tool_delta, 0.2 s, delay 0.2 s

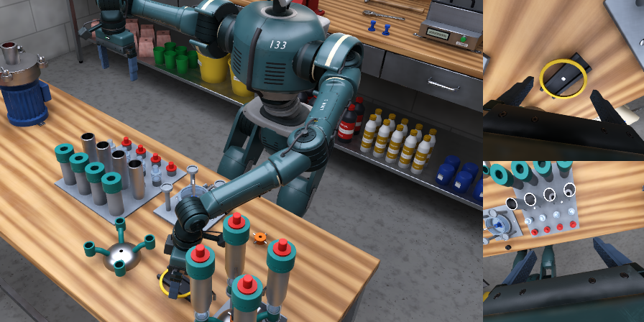R -332 630 1233, 0 100 0, -81 0 59, 110. L -115 909 724, -17 98 2, -13 0 -99, 110. Base. Camera 949, 2 61 79, 100 -4 0

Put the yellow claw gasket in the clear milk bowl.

L502498516500500500500
